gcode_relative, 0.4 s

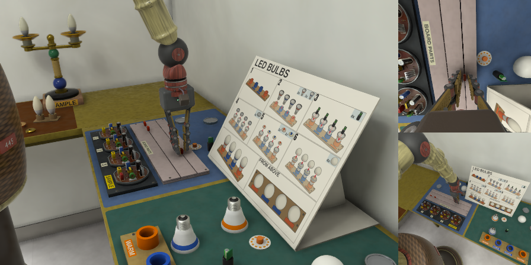R 539 299 820, 0 0 -100, 89 45 0, 18. Base. Camera 735 -705 1286, -13 91 -39, 99 11 -6

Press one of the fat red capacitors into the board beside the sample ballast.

G91 G1 X0.5 Y0.2 Z-2.8 A0.0 B0.0 C0.0 S0.0
